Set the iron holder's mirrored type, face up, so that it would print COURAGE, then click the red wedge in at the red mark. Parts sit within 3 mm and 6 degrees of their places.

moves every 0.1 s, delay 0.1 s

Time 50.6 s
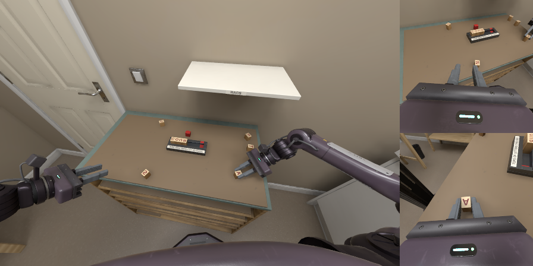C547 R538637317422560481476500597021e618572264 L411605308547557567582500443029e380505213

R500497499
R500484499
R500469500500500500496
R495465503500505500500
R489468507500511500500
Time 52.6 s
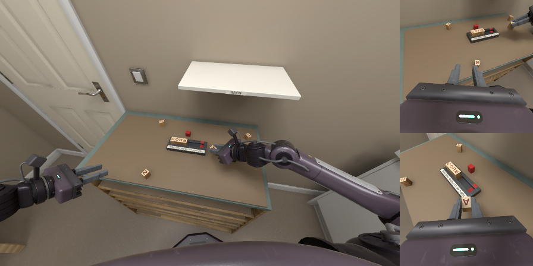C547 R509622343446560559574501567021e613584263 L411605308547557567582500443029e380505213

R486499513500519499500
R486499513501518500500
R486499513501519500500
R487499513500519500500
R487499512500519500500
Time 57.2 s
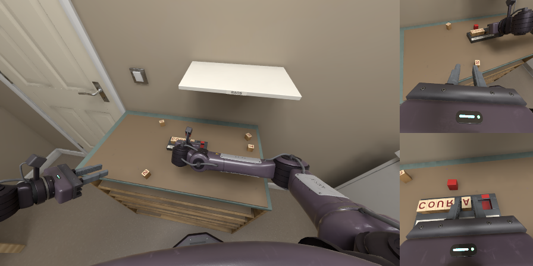C547 R487634362515560578598500482029e567593297 L411605308547557567582500443029e381505213

R502481499 L505503517500495500500
R508472496500497500500 L509506530500491500500
R523473489500492500500 L512507540500488500500
R537479483501488501500 L513508546499487501500
R543485480501486501500 L514508547499486501500
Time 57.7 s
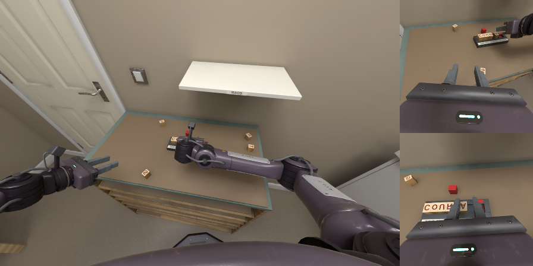C547 R494624359508560579600500490029e582593292 L415609323537557573590499456043e372520220

R543489479500486500500 L514507545500486501500
R538490480501487500500 L510506541501487501500
R535490482501488500500 L507506538500487500500
R537490482501488500500e537493450 L509507539500487500500e508587528
R541491480501487500500e544469458 L512508542500487500500e518577539
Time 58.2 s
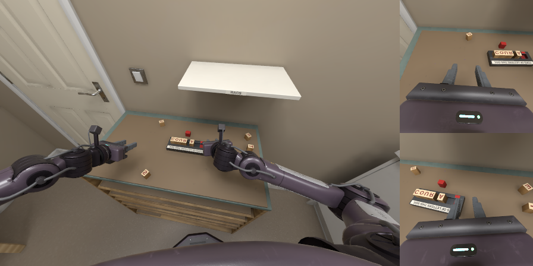C547 R515617348487559579599500516029e606593265 L420613348516558580598500480043e366563232

R539492482501487500500 L514506540500489500500
R534494484500489500500 L513506533500491500500
R530493485500491500500 L510505530500491501500
R527493485500491500500 L508505528500491500500
R525493486500491501500 L507505526500491500500
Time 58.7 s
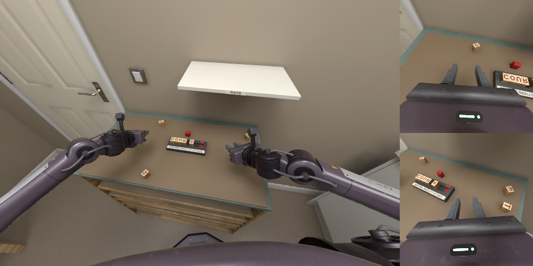C547 R533613339470559575593500538029e625555251 L426617368500558581600500500043e378586251

R525493486500491500500e498417490 L506505526500492500500
R528493485501490500500e490431484 L507504529500491500500
R536491482501488500500e483434477 L509506536500489500500
R542490478501486500500e478441475 L512507542500487500500
R542489478501486501500e478455478 L512507544501486500500
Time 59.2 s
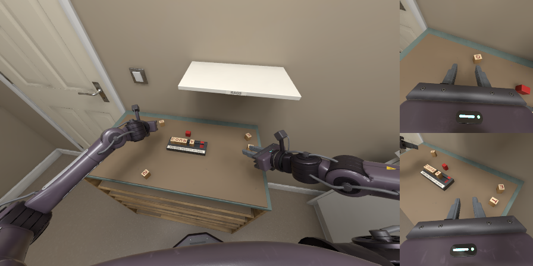C547 R550609330455558567583500556029e618514240 L431621386485559579598500519043e393592269

R538490479501487501500 L511508542501487500500
R528493483500490500500 L509509535500489500500
R518495489500493500500 L506511527500491500500
R507498494 L502513515501495500500
L499512505501498500500
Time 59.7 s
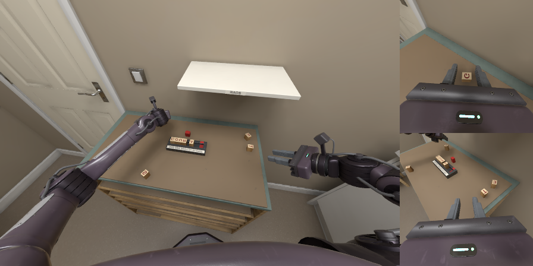C547 R566605321442557558571500570029e611504234 L436627406468560574592500539043e410589286

R498499498
L498500499
R499499499
hold
hold
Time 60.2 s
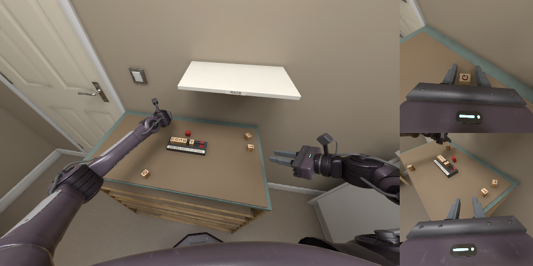C547 R566605321442557558571500570029e611504234 L436629407468559574592500540043e411589286

hold
R498499499 L498500498
R497499499 L497500498
hold
hold
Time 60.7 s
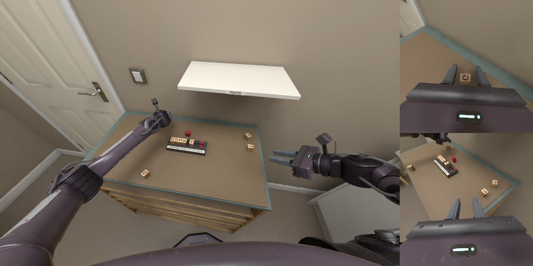C547 R566605321442557558571500570029e612504234 L435630406468559574592500540043e411589286

hold
L499507498
L499515498
L499515498
L499509498
L499504498
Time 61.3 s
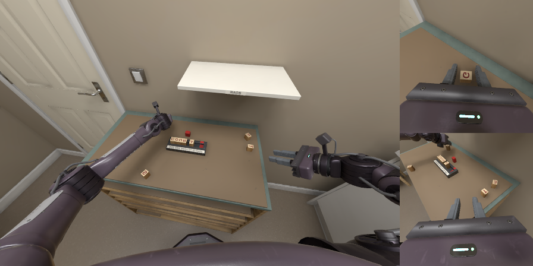C547 R566605321442557558571500570029e612504234 L435635406468559574592500540043e411590286

hold
L499499499
L499499499501500500480
hold
hold
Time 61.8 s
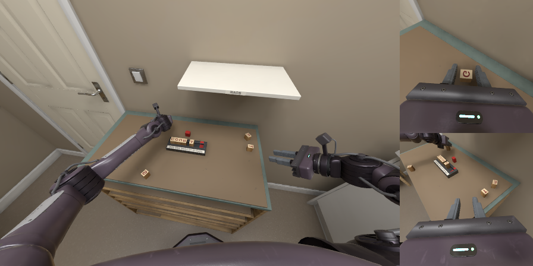C547 R566605321442557558571500570029e611504234 L435636406468559574592500540043e411590286

hold
hold
hold
hold
hold
L499491499500499500495
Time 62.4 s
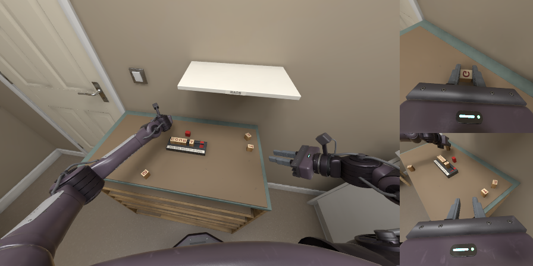C547 R566605321442557558571500570029e611504234 L435636406468558574592500540027e411590286

L499475498
L502465497500503500500
L508465494500509500500
L514475490500513500500
L518489488500517500500
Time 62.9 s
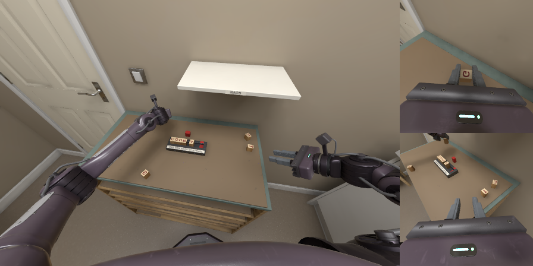C547 R566605321442557558571500570029e611504234 L439621404476558577596500530027e406588283

L519498488500519500500e491507488
L519499488500519499500
L520500487500519499500
L520500486500519500500
L520499486500518500500
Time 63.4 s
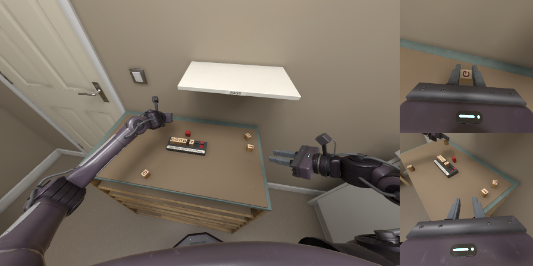C547 R566606321442557558571500570029e612504235 L450621397505558581600500493027e400591277

L519499486500518500500
L520500486500519500500
L520500485499519500500
L520499485499519499500
L518499485500519499500
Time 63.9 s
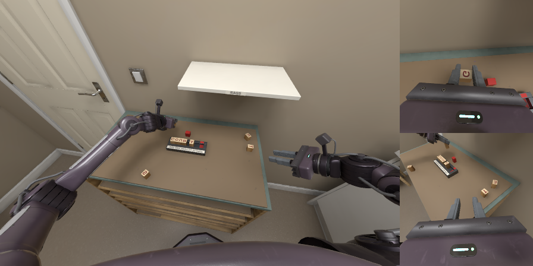C547 R566606321442557558571500570029e612504235 L462621390534559573591500458027e396589275

L518499485500518500500
L519499484500518500500
L519499484500519500500
L519499484500519500500
L519499484500519499500
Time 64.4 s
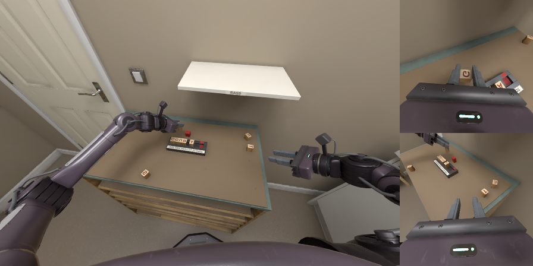C547 R566606321442557558571500570029e612504235 L473621382557559557570500429027e396587277

L519499484500519499500
L518499483500518500500
L517498483500518500500
L517499483500519500500
L517499483500519500500
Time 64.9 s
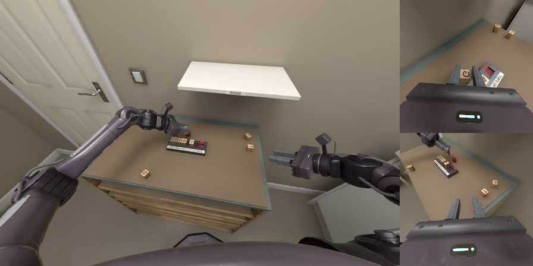C547 R566606321442557558571500570029e612504235 L484621373574559533540500409027e399583283

L517499483500519500500
L517499483500518500500
L516499483500518500500
L516499482500519500500
L516499482500519500500
